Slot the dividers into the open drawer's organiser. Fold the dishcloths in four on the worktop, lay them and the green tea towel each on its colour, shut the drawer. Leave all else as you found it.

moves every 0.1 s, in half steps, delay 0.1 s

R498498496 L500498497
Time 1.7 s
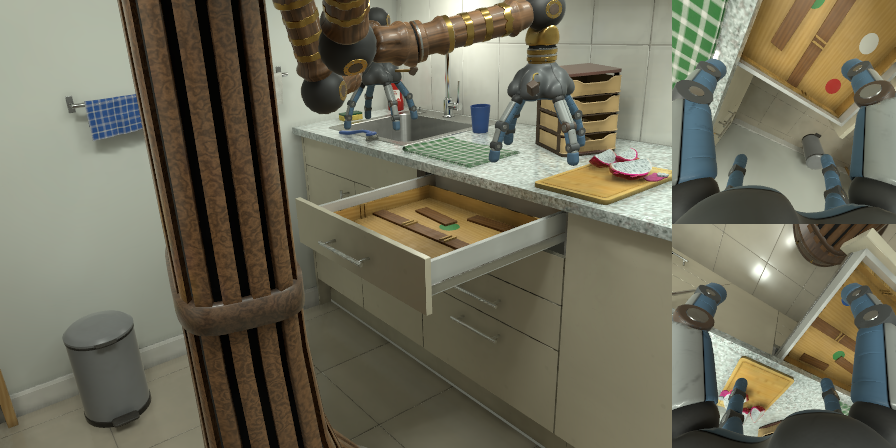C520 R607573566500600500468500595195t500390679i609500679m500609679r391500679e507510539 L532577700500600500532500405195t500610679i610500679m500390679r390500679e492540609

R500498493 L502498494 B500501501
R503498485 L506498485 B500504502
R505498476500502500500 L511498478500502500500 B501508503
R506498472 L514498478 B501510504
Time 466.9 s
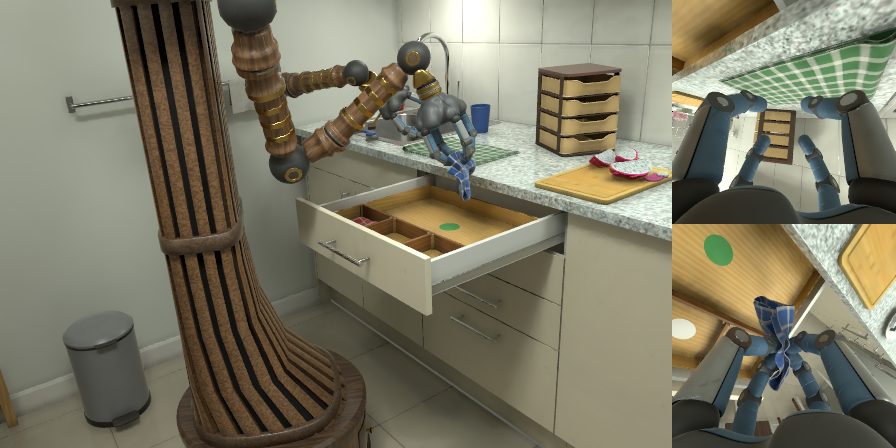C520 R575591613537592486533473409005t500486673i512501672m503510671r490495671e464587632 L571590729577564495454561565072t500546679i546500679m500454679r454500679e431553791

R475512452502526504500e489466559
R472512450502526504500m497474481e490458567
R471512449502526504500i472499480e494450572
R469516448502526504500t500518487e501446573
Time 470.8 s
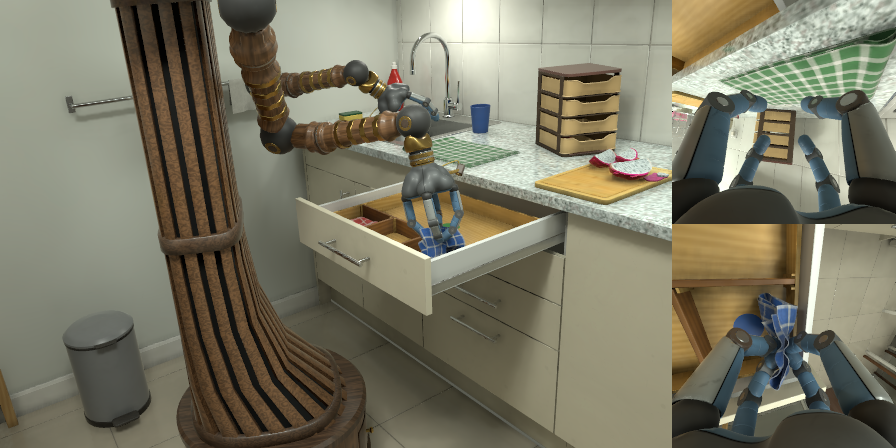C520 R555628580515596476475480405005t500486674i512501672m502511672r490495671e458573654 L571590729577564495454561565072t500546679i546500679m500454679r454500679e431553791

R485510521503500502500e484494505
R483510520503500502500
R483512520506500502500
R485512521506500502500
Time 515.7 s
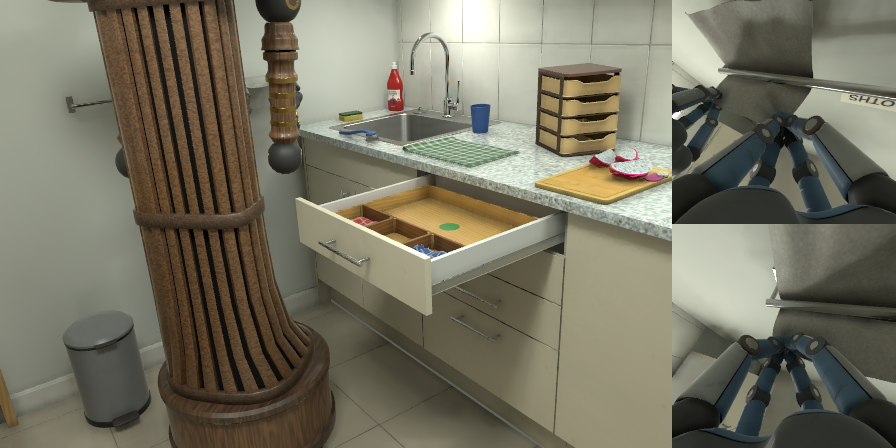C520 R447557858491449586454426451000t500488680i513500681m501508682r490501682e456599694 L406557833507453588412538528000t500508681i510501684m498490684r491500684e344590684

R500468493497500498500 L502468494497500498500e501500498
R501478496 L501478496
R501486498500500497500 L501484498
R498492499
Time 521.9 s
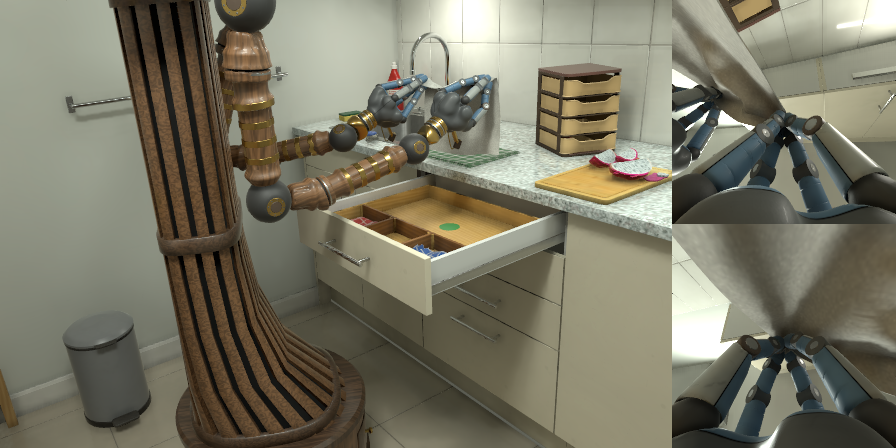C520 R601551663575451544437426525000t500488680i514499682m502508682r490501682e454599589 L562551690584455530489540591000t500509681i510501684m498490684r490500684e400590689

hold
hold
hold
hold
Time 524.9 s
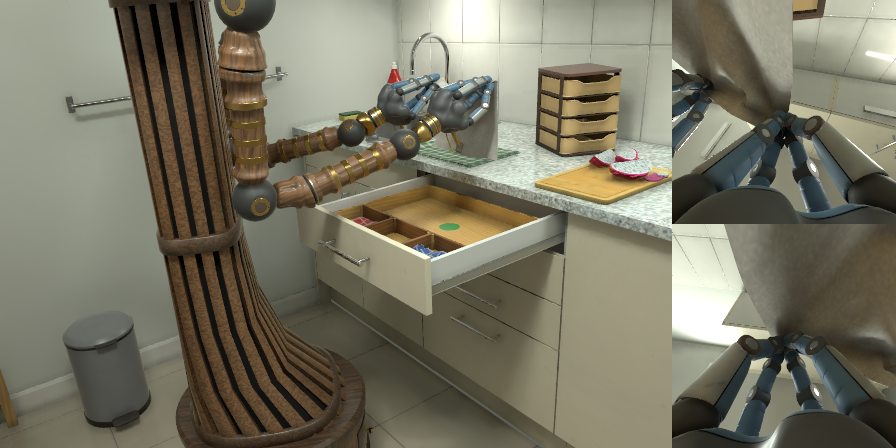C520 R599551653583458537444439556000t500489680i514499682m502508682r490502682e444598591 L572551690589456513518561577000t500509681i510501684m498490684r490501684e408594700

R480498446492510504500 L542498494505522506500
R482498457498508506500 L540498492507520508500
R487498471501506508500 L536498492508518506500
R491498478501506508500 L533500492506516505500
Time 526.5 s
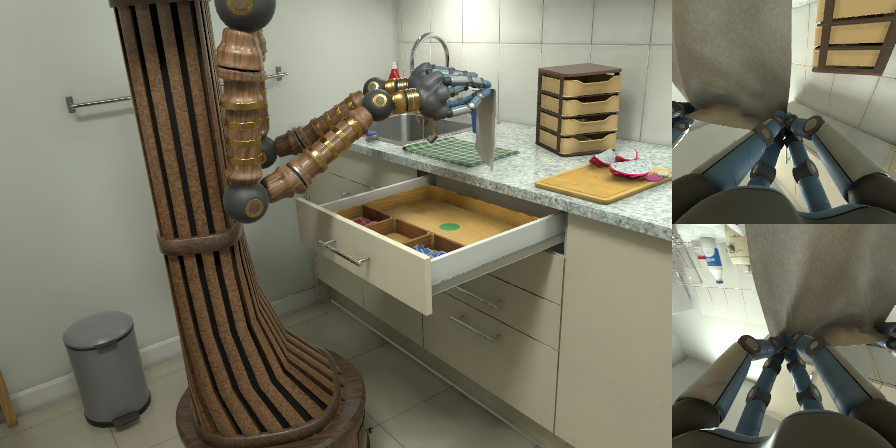C520 R595552641599498516488428569000t500489679i514499682m502508682r490502682e442598588 L598552690595495471525568569000t500508681i510501684m498490684r490500684e436598712

R499496512501510518500 L511496505501508523500
R497496510500508517500 L508498503501508518500
R498496509501506513500 L506496502501506516500
R498496506500504510500 L503496502499504512500
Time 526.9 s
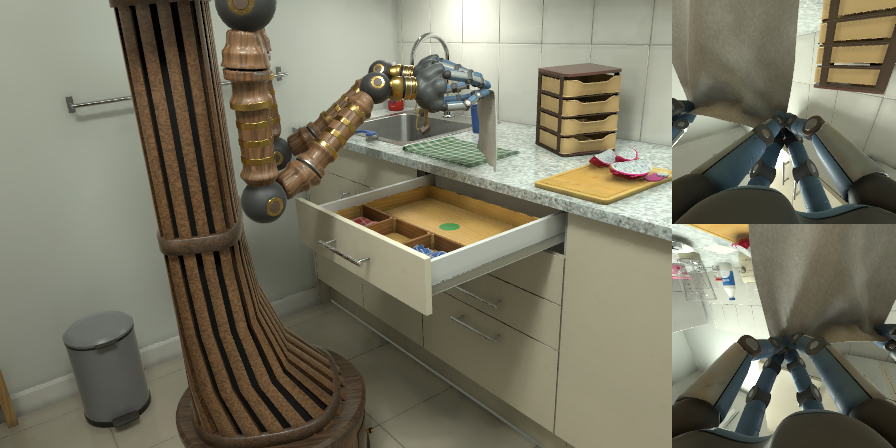C520 R595552644599512509503427569000t500489679i514499682m502508682r490502682e452599588 L601552692593511464517572568000t500508681i510501684m498490684r490500684e448599705

R498498503 L502496501500502507500
R498498503 L498498499
R497498500499500502500
hold
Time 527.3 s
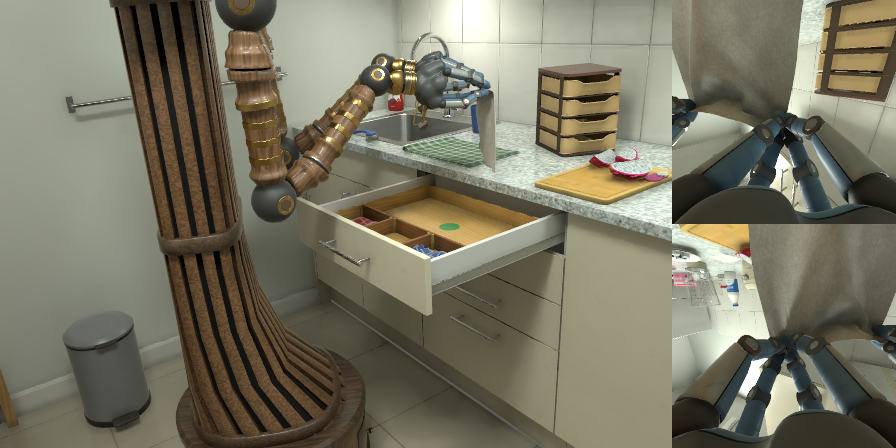C520 R595552645598516507507428569000t500489679i514499682m502508682r490502682e457599588 L602552692591516463514573567000t500508681i510501684m498490684r490500684e453598702

L498498499
hold
hold
hold
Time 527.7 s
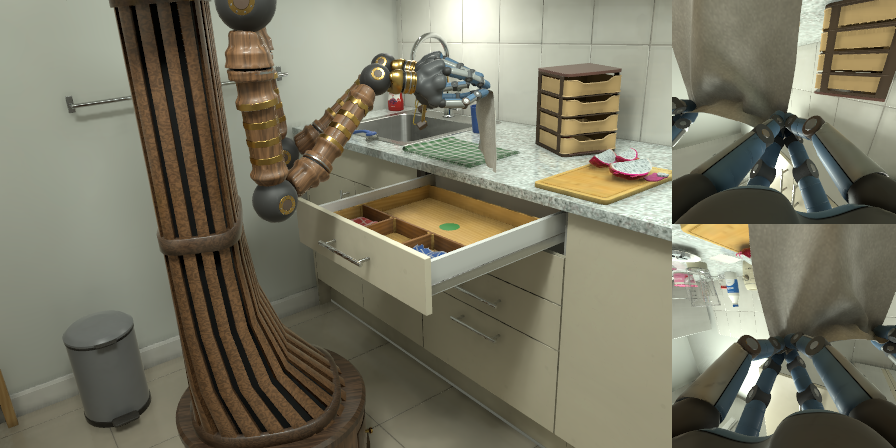C520 R595552645598517507508428569000t500489679i514499682m502508682r490502682e458599588 L602552692591516463514573567000t500508681i510501684m498490684r490500684e453598702

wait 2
R497500500502502501500 L500498500500498503500
R498500503502502504500 L502498501504498505500
R498498506502504507500 L506498502504502508500
R496496509503508512500 L511496505503506512500
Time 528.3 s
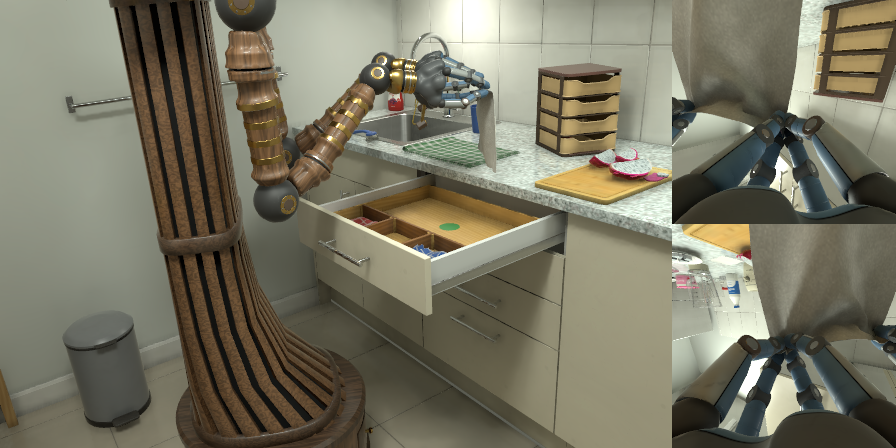C520 R595552646598518506509428568000t500489679i514499682m502508682r490502682e459599588 L602552692591519464512572568000t500508681i510501684m498490684r490500684e454598702

R493498512503512517500 L516496509503512517500
R494498515503516520500 L519498511503516520500
R494498518505518521500 L522498511505518521500
R492496521506518519500 L522496511506518519500
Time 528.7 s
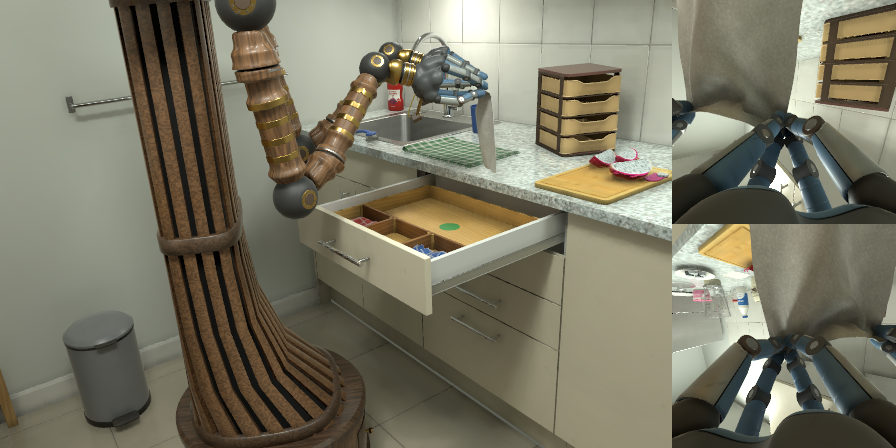C520 R594552648595531497525428565000t500489679i514499682m502508682r490502682e478596590 L606552694584531456510572569000t500508681i510501684m498490684r490500684e474594693

R491496523506520519500 L522494511507518518500
R491496523507520518500 L521496513507520518500
R492496524505520516500 L522496511507520518500
R491498526505520516500 L523498509507520515500
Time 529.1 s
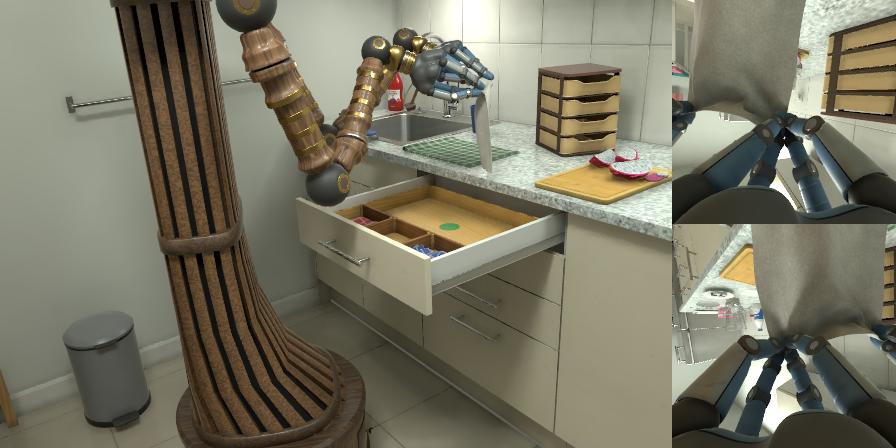C520 R593552653589543485543429556000t500489679i514499682m502508682r490502682e496591596 L611552697572544446511570571000t500508681i510501684m498490684r490500684e494585691

R491498526507522515500 L523498509508522513500
R491500526506522512500 L523498509506522512500e575454510
R492500524506520509500e531474545 L520498507506518509500e563458509
R495498521507516508500e508482553 L516498505507516508500e547466517
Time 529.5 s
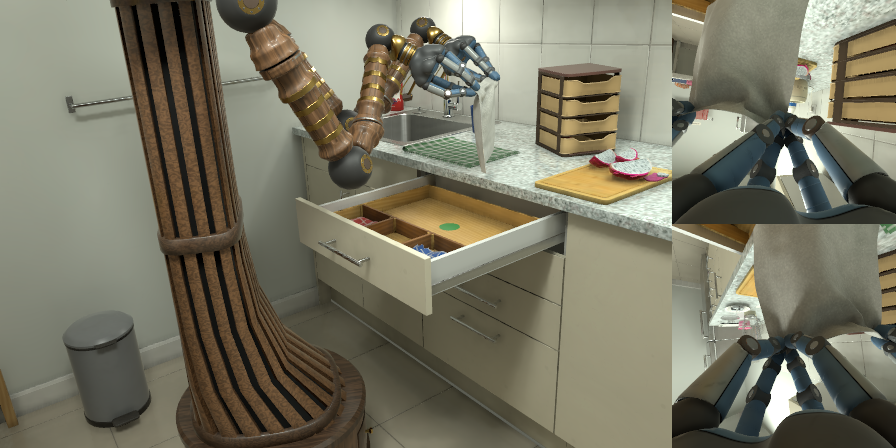C520 R591553659581552473558432545000t500489679i514499682m502508682r490502682e506584606 L616553699558552437516568572000t500508681i510501684m498490684r490500684e509576693

R493498520507514508500e488488561 L515498503507516508500e539472528
R493500520505516506500e476490567 L514500505505516506500e534474535
R495502521504516505500e473488567 L516500505505516506500e531474535
R495502521504516505500e472486566 L518500503505516506500e530472537
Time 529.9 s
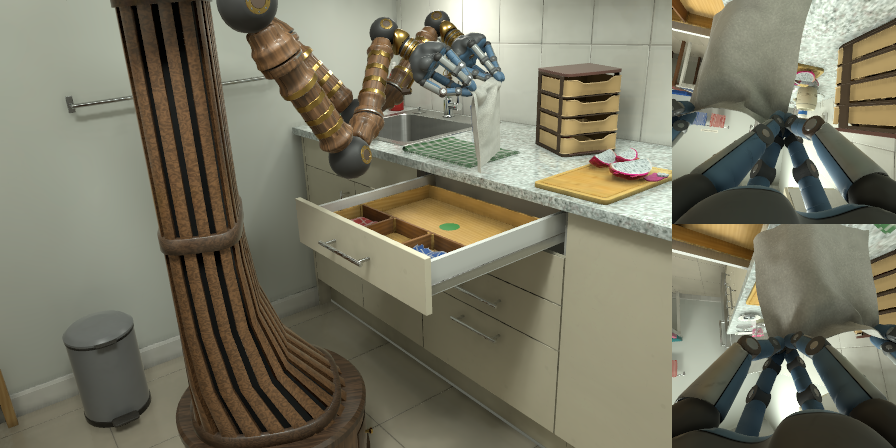C520 R590553663575557467566433535000t500489679i514499682m502508682r490502682e504582616 L619553700548557434521566572000t500508681i510501684m498490684r490500684e515572697

R495502524505518506500e471480570 L518502503505518506500e530470537
R494502528506522505500m498452459e473474574 L520502503506520505500e529468548
R494504532505524504500e474470575 L522502504505522504500e528468560
R494504532505524504500e476466574 L519504504505522504500e527464565
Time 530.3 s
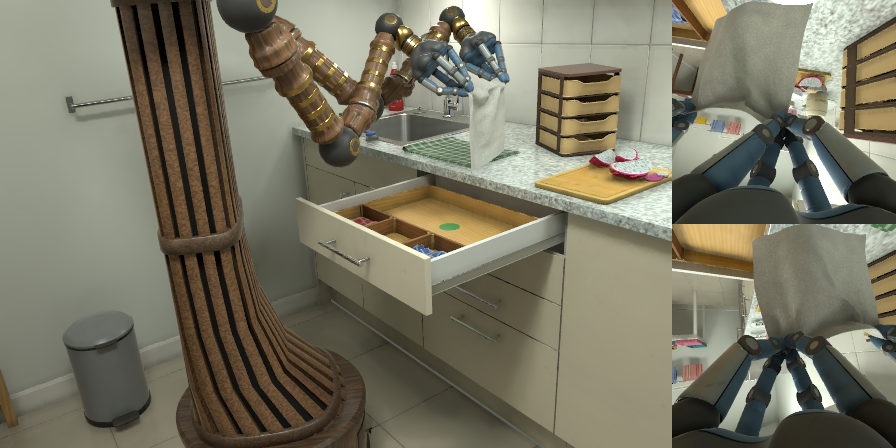C520 R589555669566562458574436521000t500489679i514499682m502508682r490502682e496576636 L624554701534562430530564571000t500508681i510501684m498490684r490500684e523564710

R495504531505520504500e481466563 L518502503505520504500e524464555
R495502524503518502500e488468551 L514502501503516502500e521466543
R497500515502512501500e495476534 L507500498503512500500e513476529
R496498509503506500500e499484522 L502498497503508500500
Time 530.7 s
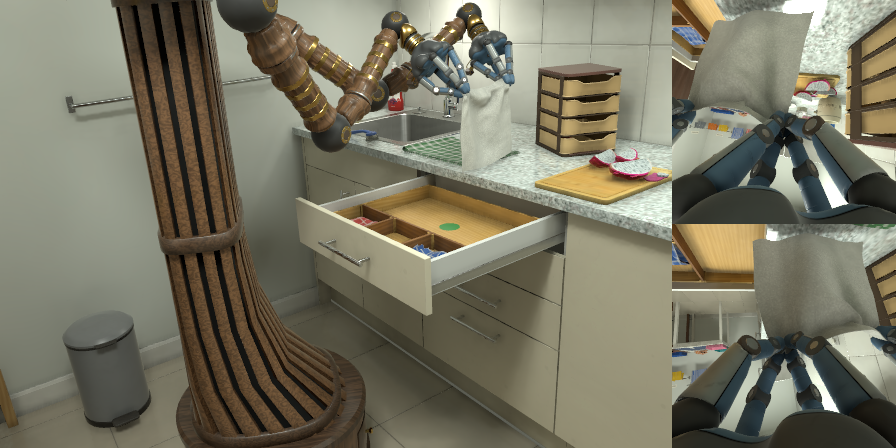C520 R588556675558565450577437509000t500489679i514499682m502508682r490502682e493571645 L628556702523565427537563568000t500508681i510501684m498490684r490500684e526559718

R496498502503504500500
R498498499
L500498497
L500498497
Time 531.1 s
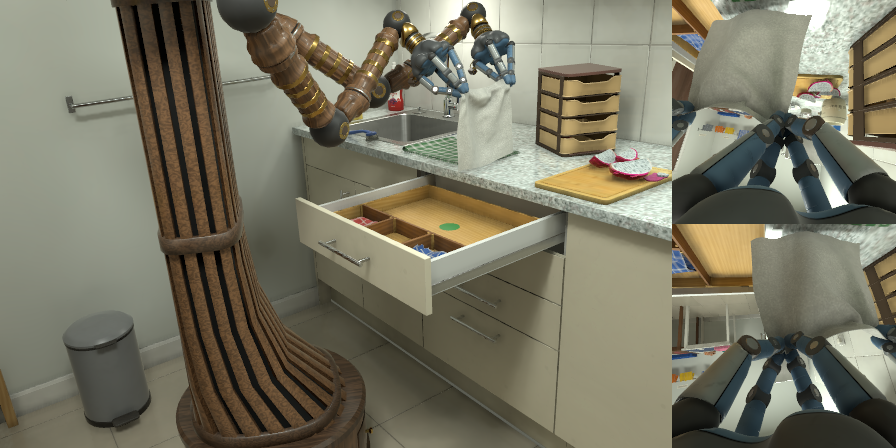C520 R588556677556565449578437505000t500489679i514499682m502508682r490502682e492569648 L628556702520566427540562567000t500508681i510501684m498490684r490500684e527557719

hold
hold
R498498496
L496496495
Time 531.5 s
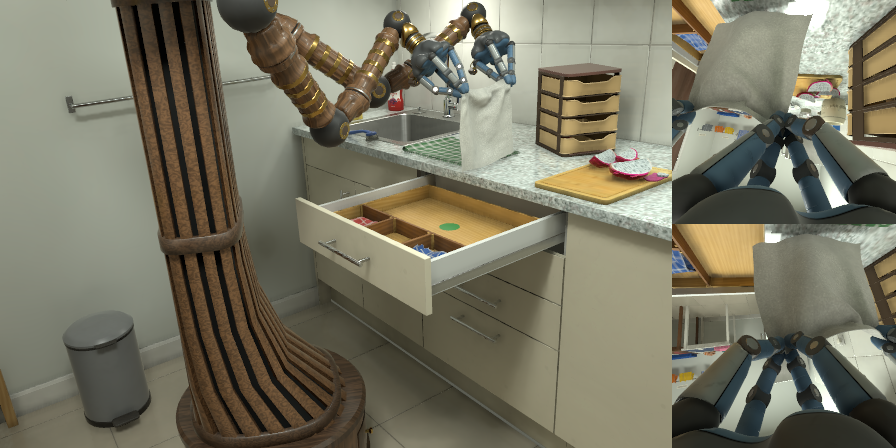C520 R588556677556565449578437505000t500489679i514499682m502508682r490502682e492569648 L628556702520566427540562567000t500508681i510501684m498490684r490500684e527557719

R498498496
R498498496 L498498496
hold
hold
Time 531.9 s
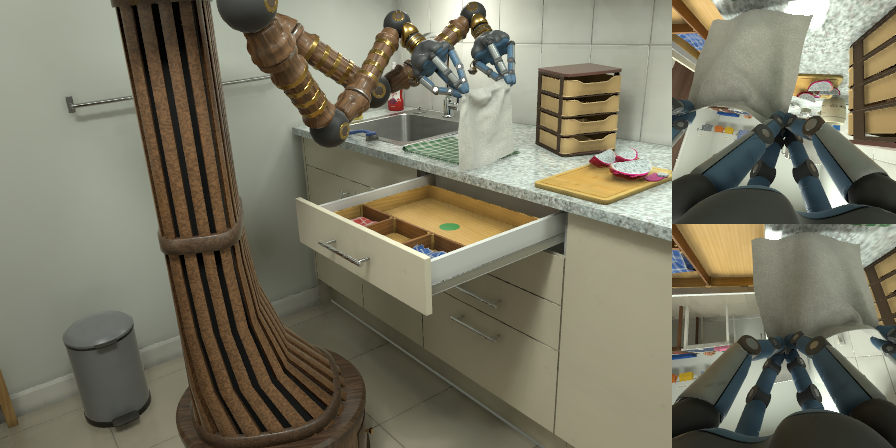C520 R588556677556565449578437505000t500489679i514499682m502508682r490502682e492570648 L628556702520566427540562568000t500508681i510501684m498490684r490500684e527557719

hold
hold
hold
hold
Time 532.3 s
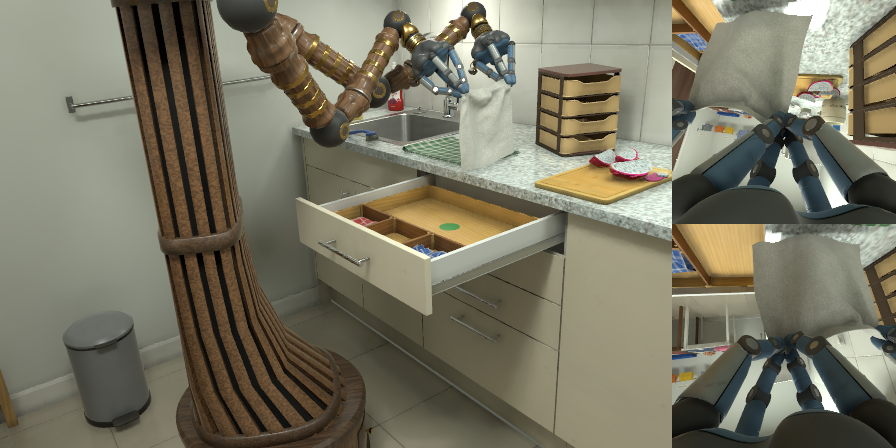C520 R588556677556565449578437505000t500489679i514499682m502508682r490502682e492570648 L628556702520566427540562567000t500508681i510501684m498490684r490500684e527557719

hold
hold
R498498496 Le502496511
R499498494 L498498496
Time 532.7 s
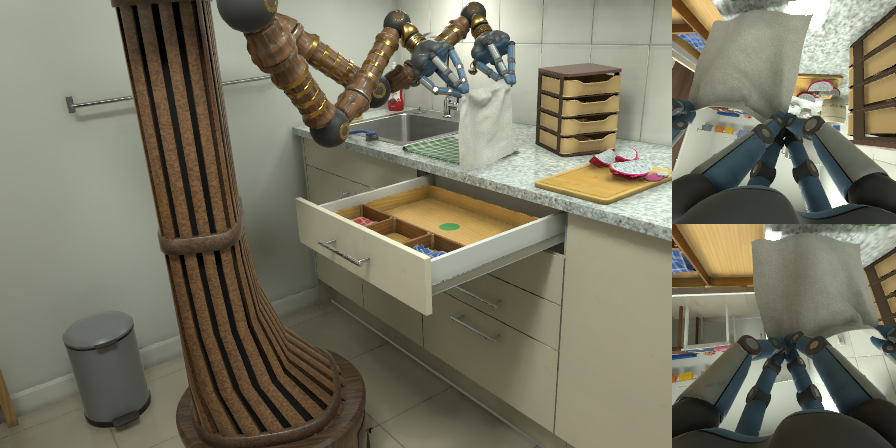C520 R588556677556565449578437505000t500489679i514499682m502508682r490502682e492570648 L628556702520566427540562567000t500508681i510501684m498490684r490500684e527557719

R502500494e494496508 L501500496e499496514
R503502492502500501500e490494510 L504502491e501494516
R504506491e492496507 L507506490e502494514
R508508486502500501500e495498504 L509508487502500501500e505492511
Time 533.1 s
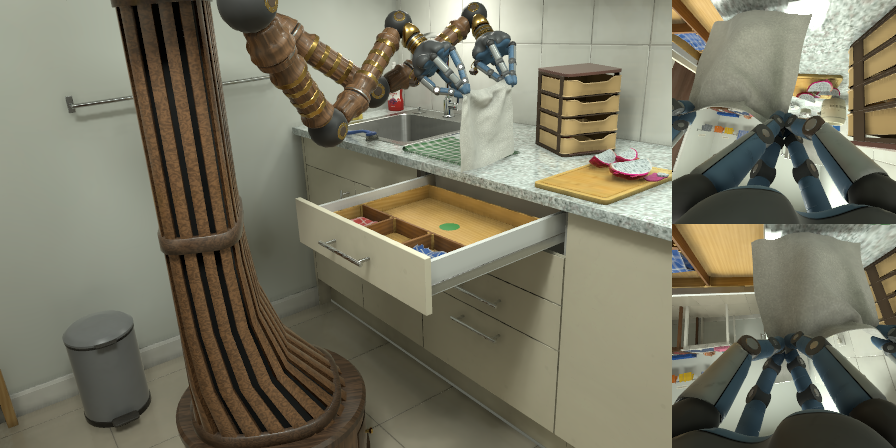C520 R589556676556566449578438505000t500489679i514499682m502508682r490502682e491569649 L629556701520566428540562568000t500508681i510501684m498490684r490500684e527557722

R513510482503500502500e495500504 L511510485e505492511
R513514479e491500506 L513512479504500501500e505492511
R512516477504500501500e485500507 L512516477504500501500e505492506
R512518477504500501500e484500505 L511518475503500502500
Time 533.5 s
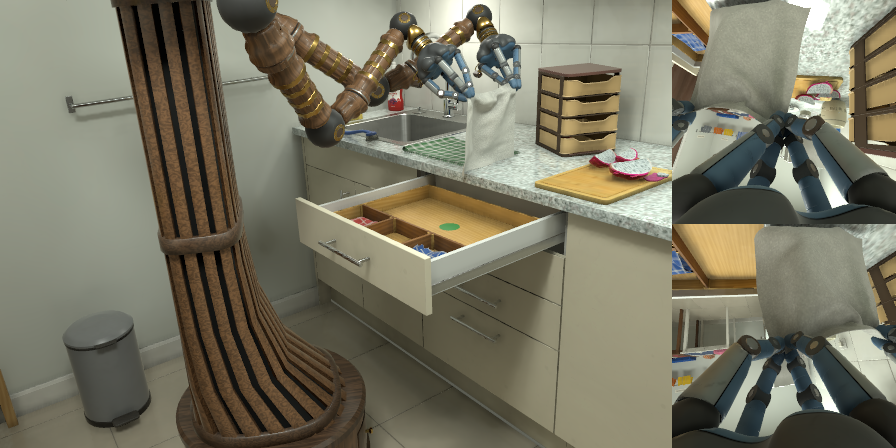C520 R592559673555568451579439504000t500489679i514499682m502508682r490502682e489570649 L632559698519567429539561569000t500508681i510501684m498490684r490500684e527556724

R512520477503500502500e485500507 L511520475503498502500
R511522475503500502500e485500507 L512520474506498502500
R511522475506500502500e493502500 L513522475506500502500
R512522477 L512522477
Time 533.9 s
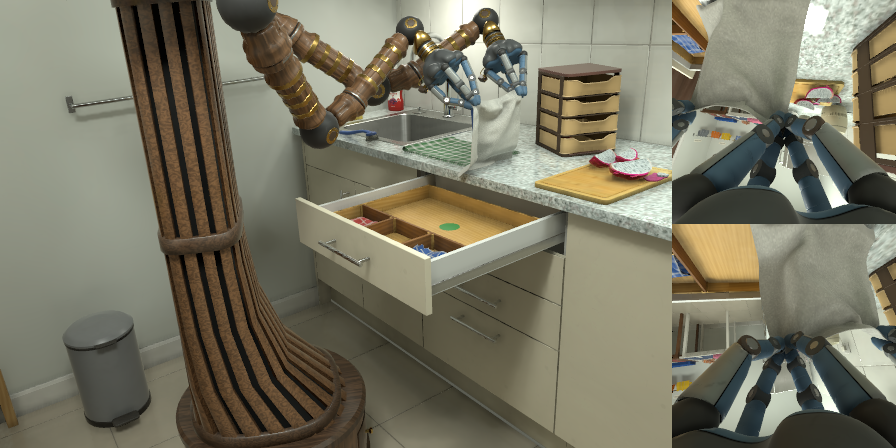C520 R595564668554570452580440502000t500489679i514499682m502508682r490502682e484570650 L635564693518570431538560571000t500508681i510501684m498490684r490500684e528556722

R512522474503500502500 L511522475503500502500
R512522474 L511522475
R512522477503500502500 L511520475504498501500
R511522475503500502500 L509522477
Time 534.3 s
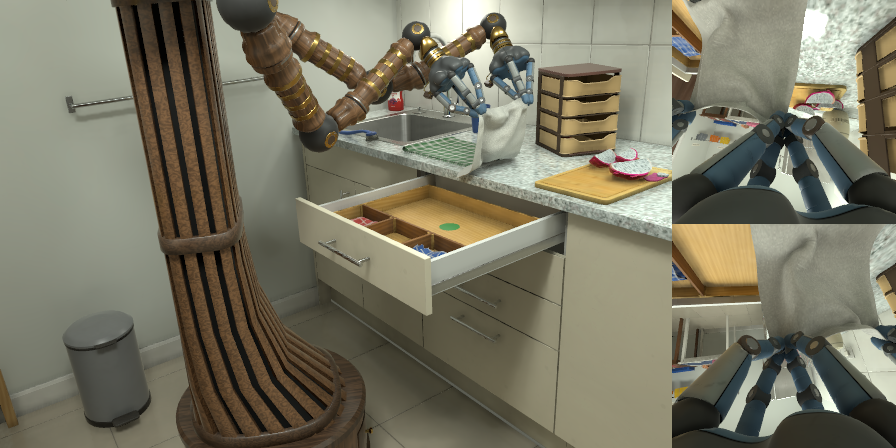C520 R598570663552572454581441501000t500489679i514499682m502508682r490502682e485573647 L638570688517572432537559572000t500508681i510501684m498490684r490500684e529555720

R509522477504500501500 L511520475504500501500
R511522475504500501500 L511522475503500502500
R512522477503500502500 L512520477503500502500
R512522477503500502500 L511522478504500501500
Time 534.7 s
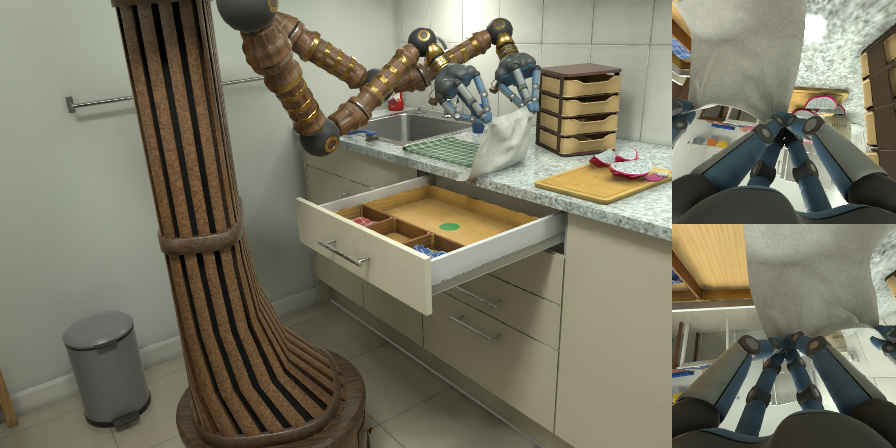C520 R601576658551574456582443499000t500489679i514499682m502508682r490502682e485575644 L641576683516574434536558573000t500508681i510501684m498490684r490500684e531553717

R512522477503500502500 L509522477504500501500
R511522475504500501500 L511522475
R511522475504500501500 L512522477503498502500
R511524478503498502500 L511522478506498502500
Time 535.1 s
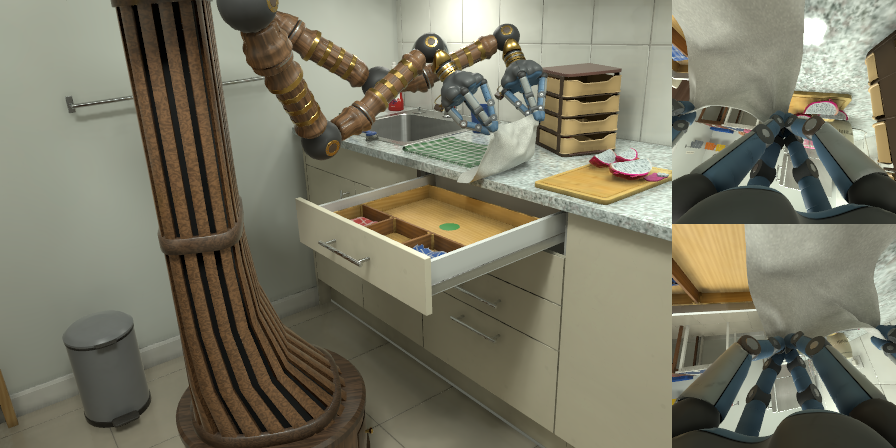C520 R604580654550575458583444498000t500489679i514499682m502508682r490502682e486577641 L644580679515575436536557574000t500508681i510501684m498490684r490500684e532552716

R511524478503500502500 L509522477504500501500
R509524477506500502500 L509522477503500502500
R509522477 L509522477503500502500
R512522477503500502500 L509522477504500501500
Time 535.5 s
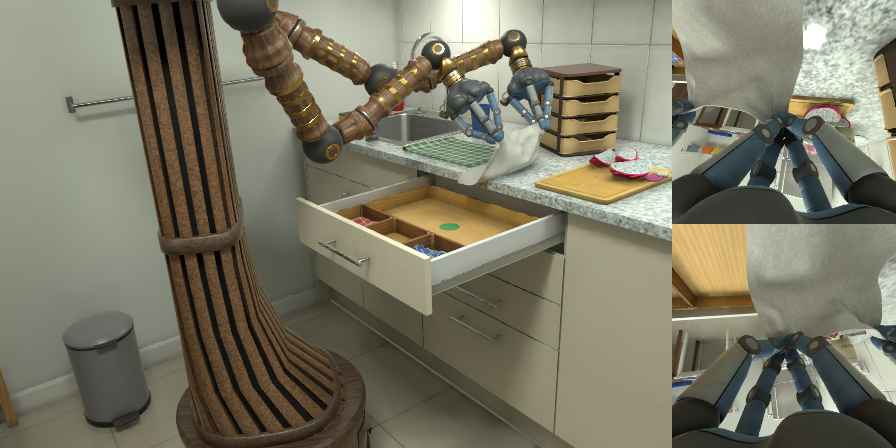C520 R606586650549577460584445496000t500489679i514499682m502508682r490502682e487578638 L647586675513577438534555576000t500508681i510501684m498490684r490500684e534550713

R511522478503500502500 L510522480504500501500
R509520482503500502500 L509518482504500501500
R506518482503500502500 L506514482
R505512486 L503512485502498501500
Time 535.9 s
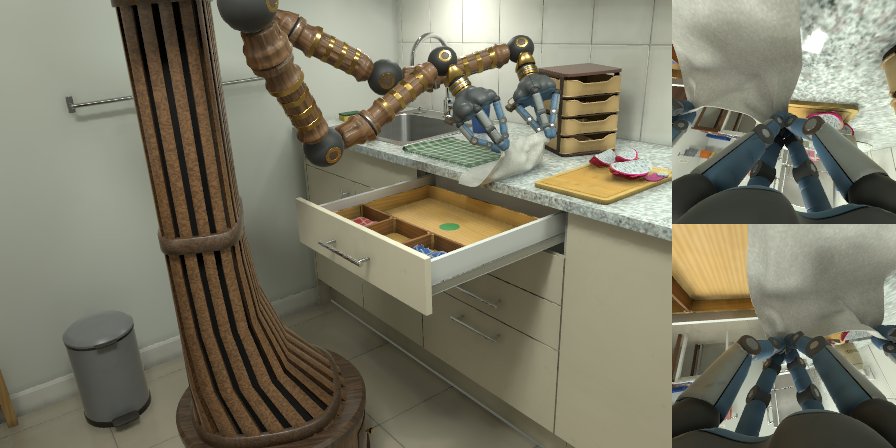C520 R609591645548579462584447495000t500489679i514499682m502508682r490502682e487580636 L649591670512579440534554577000t500508681i510501684m498490684r490500684e536546711

R503510490503500500500 L503510490502498501500
R500506493 L500504493
R500502493 L498502496503500500500
hold
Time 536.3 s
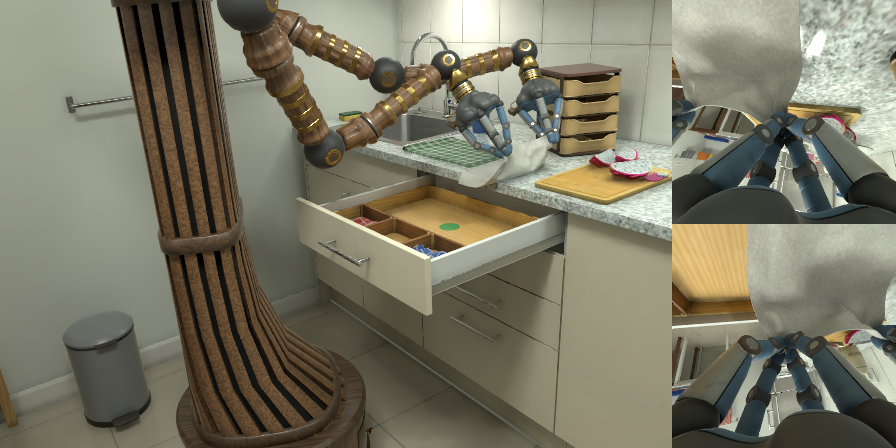C520 R610594643547580463585447494000t500489679i514499682m502508682r490502682e488580634 L651594668512580441533553578000t500508681i510501684m498490684r490500684e537545709

hold
R498500499
Re503494510
hold
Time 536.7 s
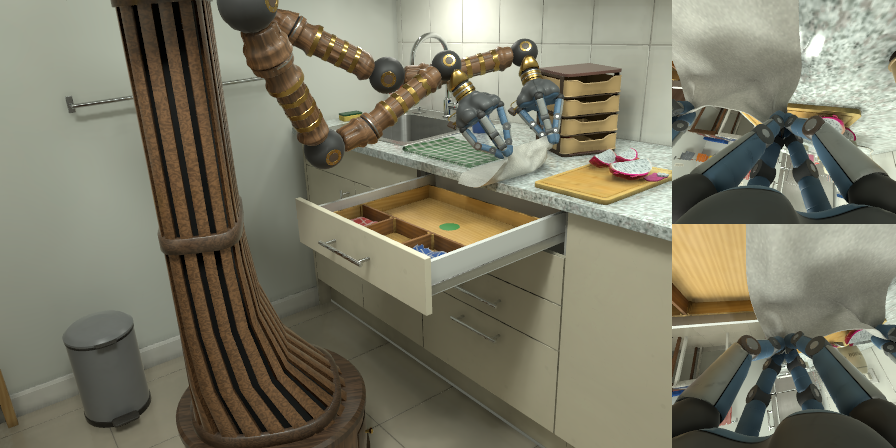C520 R610594643547580463585447494000t500489679i514499682m502508682r490502682e488580634 L651594668512580441533553578000t500508681i510501684m498490684r490500684e537545709

hold
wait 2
R496498499 L496498499
R493498502502498501500 L493496502
R491498508 L490496507
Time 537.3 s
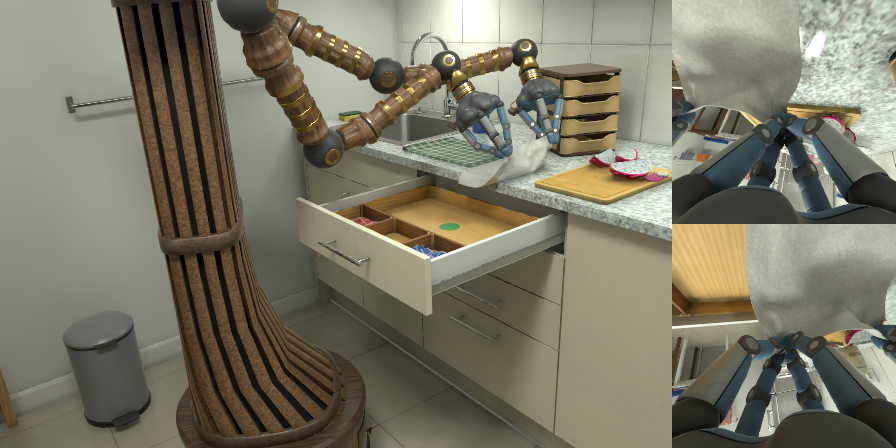C520 R610594644547580464585447495000t500489679i514499682m502508682r490502682e487580635 L650594669512580441533553578000t500508681i510501684m498490684r490500684e537546709

R488498513500500500500 L488498513
R483498520 L484500518497500500500
R481500523 L481500523
R479500525498500499500 L478498523
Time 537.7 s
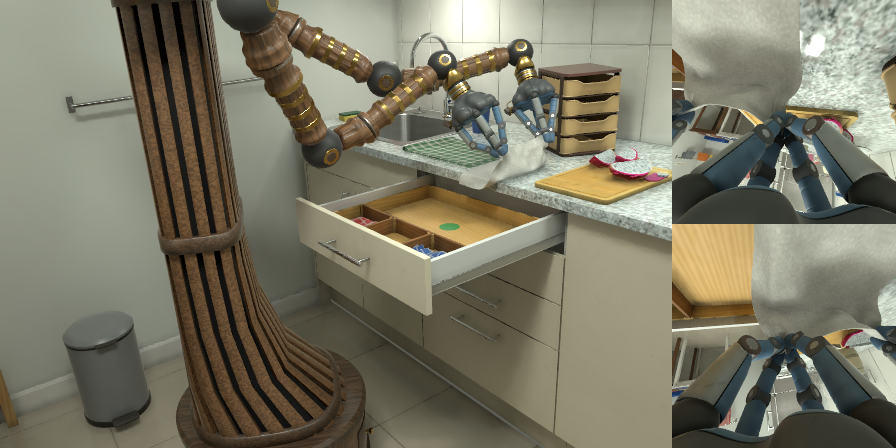C520 R607594647547580463585447495000t500489679i514499682m502508682r490502682e486580636 L648594672512580441533553578000t500508681i510501684m498490684r490500684e535548711

R479498525 L478496523
R478498523 L479500525498500499500
R479500522 L479500525
R479504525498500499500 L479504522
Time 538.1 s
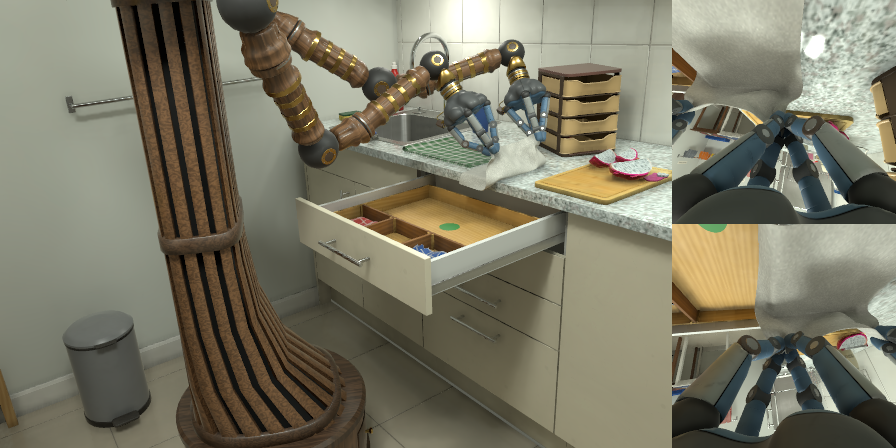C520 R603594653548579463585447495000t500489679i514499682m502508682r490502682e484580636 L644594678513579440533554578000t500508681i510501684m498490684r490500684e532553714

R479506525 L481504523498500499500
R479510522498500499500 L479510525
R479514522498500499500 L479514525498500499500
R479516522498500499500 L482514521
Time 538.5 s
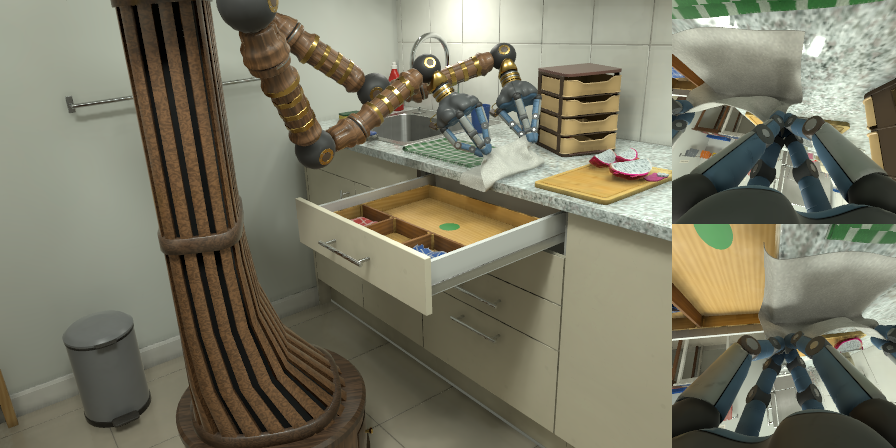C520 R599597660549578461584446496000t500489679i514499682m502508682r490502682e481581637 L639597685513578439533555577000t500508681i510501684m498490684r490500684e527558717

R480516520498500499500 L482516521498502499500
R481518519498500499500 L482518521497502498500
R483518520498500499500 L483518520
R483518520498500499500 L481518519498500499500
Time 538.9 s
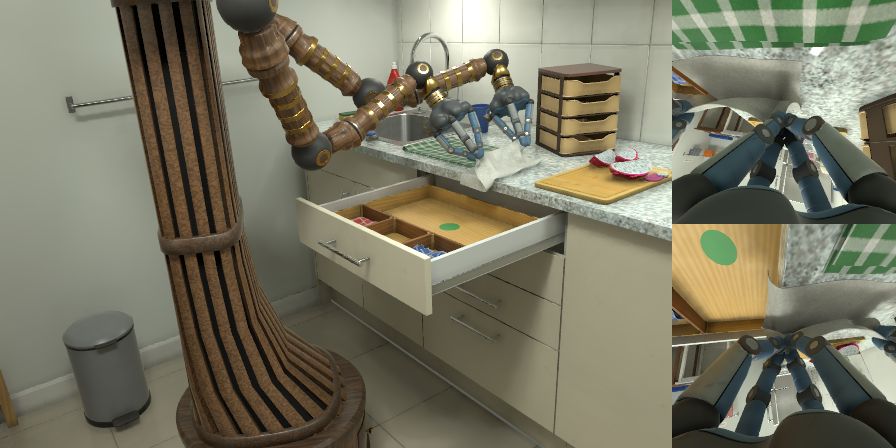C520 R595601664550577460583445497000t500489679i514499682m502508682r490502682e479582637 L636601690514577437535555576000t500508681i510501684m498490684r490500684e523562719

R481520519498500499500 L483518517
R483522517498500499500 L485520517498500499500
R485520514498500499500 L487522515
R487518511498500499500 L488520513498500499500
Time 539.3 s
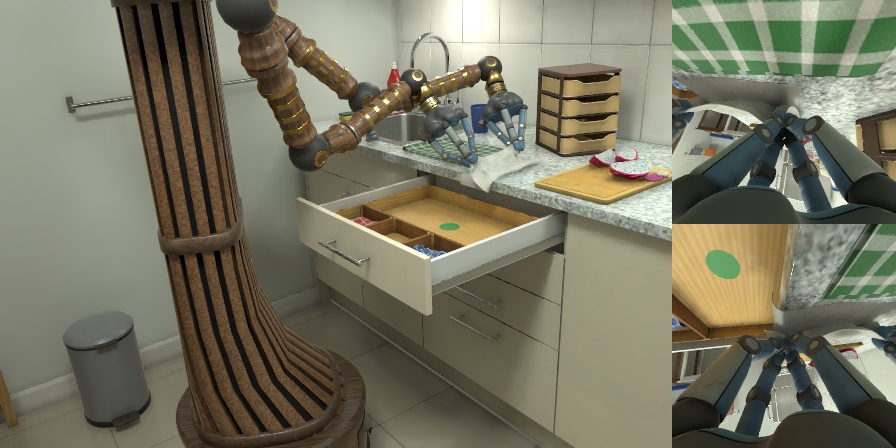C520 R592605668550576459583444498000t500489679i514499682m502508682r490502682e477582636 L633605694515576436535556575000t500508681i510501684m498490684r490500684e521564721

R490516510e494496508 L490514510498500499500
R494510505 L494508505
R494504501 L494504501
R497502498500500500500 L496500499500500500500
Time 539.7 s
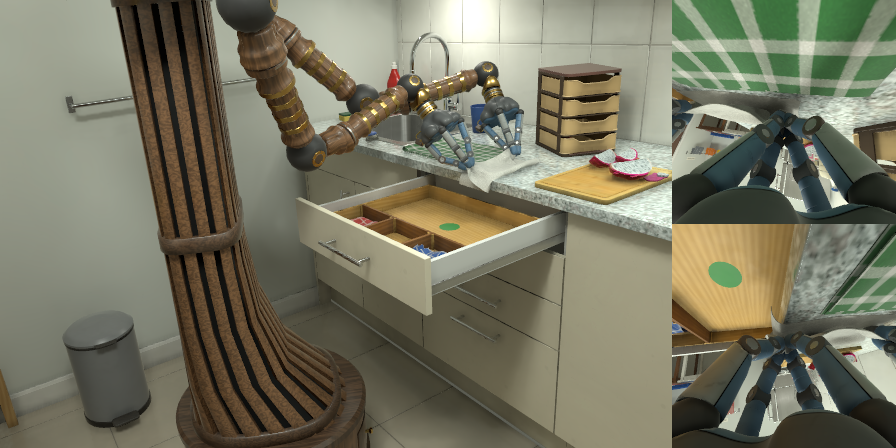C520 R591608670550575458583444498000t500489679i514499682m502508682r490502682e476582637 L632608696515575436535557574000t500508681i510501684m498490684r490500684e519565722

hold
R498498499
hold
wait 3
R498498496498500499500t500529479i454501463m498456464r544498463 Lt500469477i449499462m502552461r551500462
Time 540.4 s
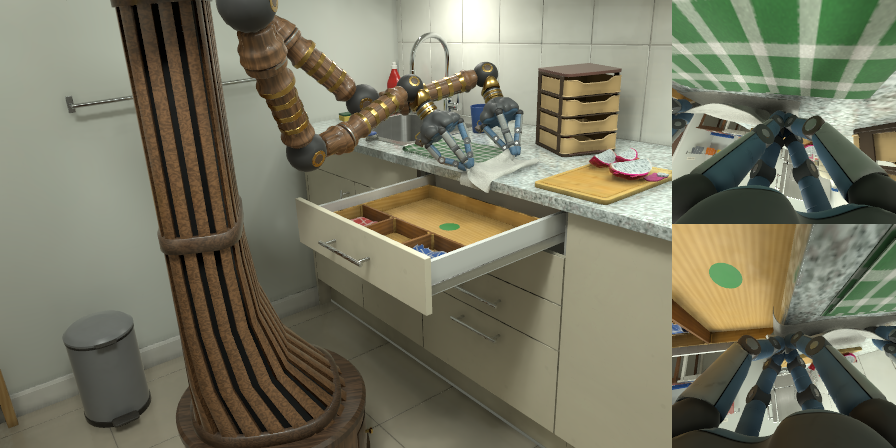C520 R590609671550575458583444498000t500489679i514499682m502508682r490502682e476582637 L632608696515575435535557574000t500508681i510501684m498490684r490500684e519566722

R497498498498502499500t500518488i469501479m498473480r529498479 Lt500480486i467499479m502534478r533500479
R498496499t500501497i493501493m498500494r502498494 Lt500499496i493499493m502507493r507500493
Rt500493500i503501497m498513500r492498498 Lt500510499i511499498m502489498r489500498
Rt500492500i503500497m498510497r493497497 Lt500511499i514499497m502486497r486500498
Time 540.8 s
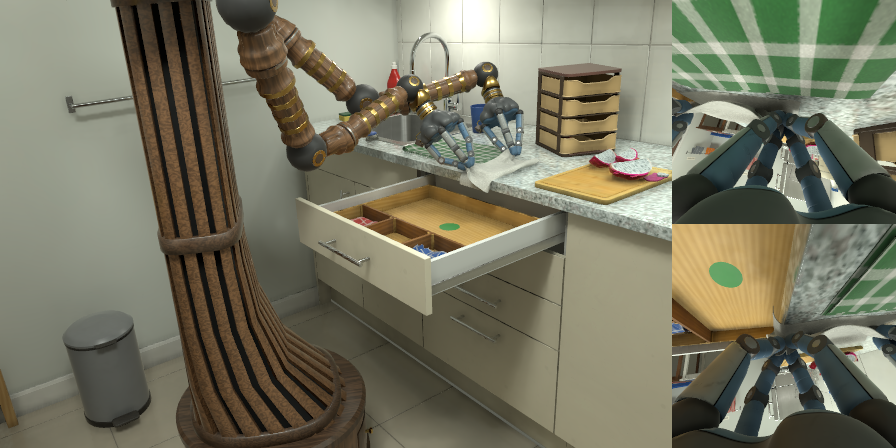C520 R591608670550575457582443498005t500487678i516500680m500512679r486502680e476582637 L632608696515575435535557574004t500511678i513501682m499488682r488501682e519566722

Rt500493501i503500498m500510499r494497498 Lt500508500i509498494m502490494r494499496
Rt500498500i502500500m500503499r497499500 Lt500502500i502499497m501497497r499499498
Rt500498501i504500501m500503501r497500501 Lt500502501i500500499m500500499r499500499
Rt500497500i504500501m500502501r497501501 L498496499t500503500i501500501m500499501r497500500
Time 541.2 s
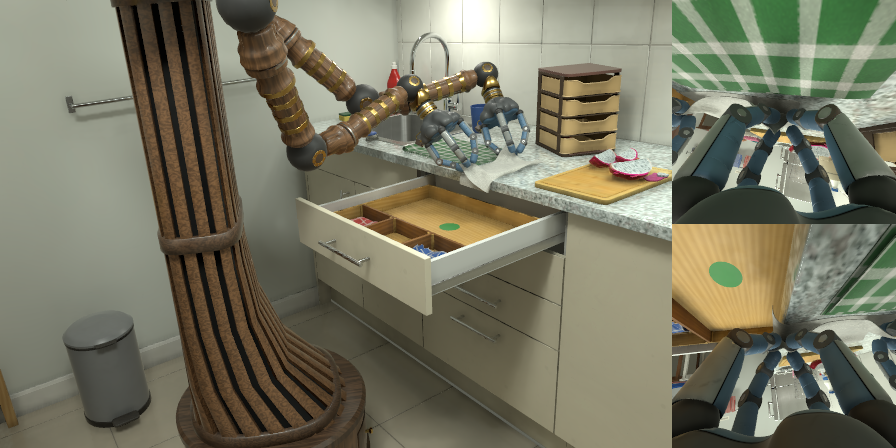C520 R591608670550575457582443498020t500481679i519500678m500520678r481499679e476582637 L632608696515575435535557574020t500519679i520500678m500479678r481500679e519566722

R497496498i504500500m500502500r497501500 Lt500504500i503500501m500497501r496500500
Rt500495500i506500500m500505500r494500500 L497496498t500505500i505500501m500495501r494500500
R498496499t500498500i502500500m500502500r497500500 L497494498501498498500t500503500i503500501m500497501r497500500
R498496499t500494500i506500500m500506500r494500500 Lt500506500i506500500m500494500r494500500
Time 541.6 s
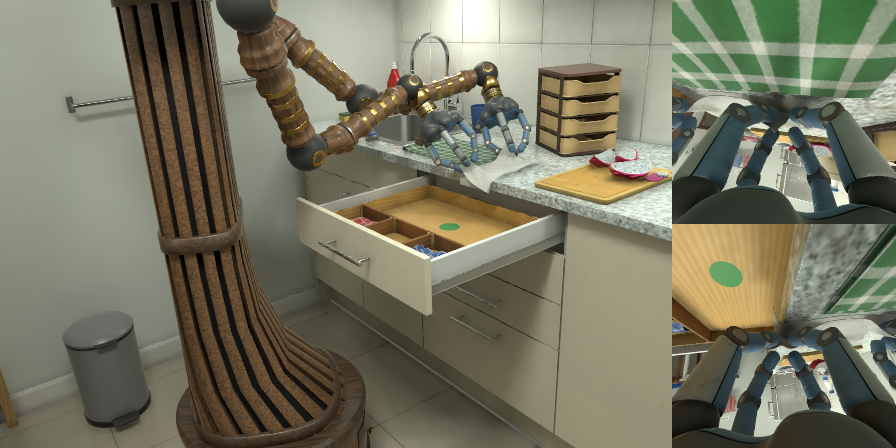C520 R590608671550575457582443498027t500476679i524500679m500523679r476500679e476582637 L632608696515575436535557574028t500524679i524500679m500476679r477500679e519566722

Rt500497500i503500500m500503500r498500500 L497496500500500500500t500502500i502500500m500498500r497500500
R498496499t500493500i507500500m500507500r493500500 Lt500506500i507500500m500494500r493500500
R498496499t500498500i503500500m500503500r497500500 L498496499t500502500i503500500m500497500r497500500
Rt500494500i507500500m500507500r493500500 L497496498t500507500i507500500m500493500r493500500
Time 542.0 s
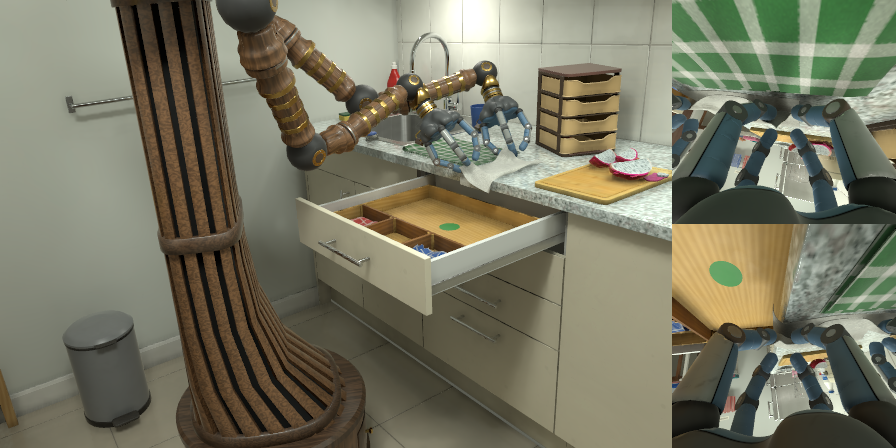C520 R590607671550575457582443498039t500470679i529500679m500529679r471500679e476582637 L632608696515575436535557575038t500529679i529500679m500471679r471500679e518566722

R497496498t500498500i503500500m500503500r497500500 L497494498t500502500i503500500m500497500r497500500
Rt500494500i507500500m500507500r493500500 Lt500506500i507500500m500493500r493500500
R498496499 Li505500500
Rt500496500
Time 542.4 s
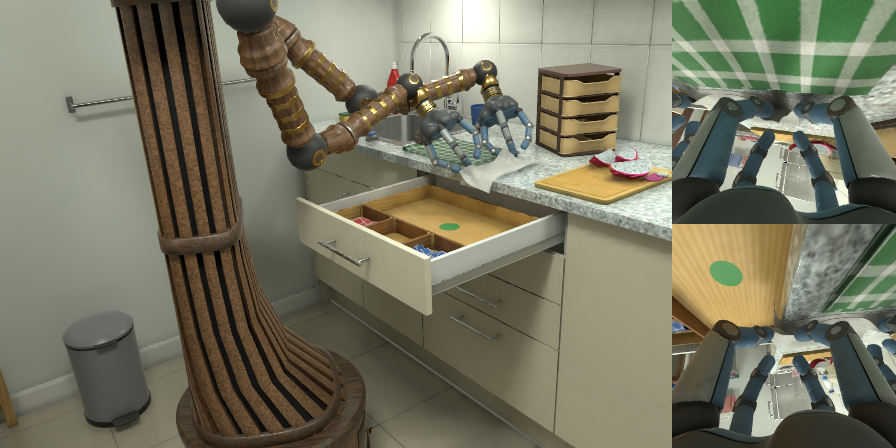C520 R590607671550575457582443498050t500465679i535500678m500534678r465500679e476582638 L632607696515575436535557575050t500535679i535500679m500465679r465500679e518566722

hold
hold
L497496498
hold
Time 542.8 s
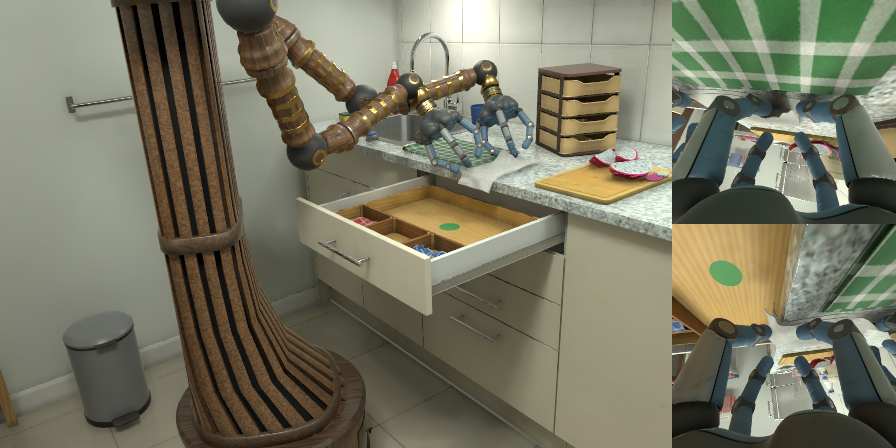C520 R590607671550575457582443498055t500463679i537500679m500537679r463500679e476582638 L632607696515575436535557575055t500537679i537500679m500463679r463500679e518566722

hold
hold
hold
hold
R494498501501498498500 L496496502
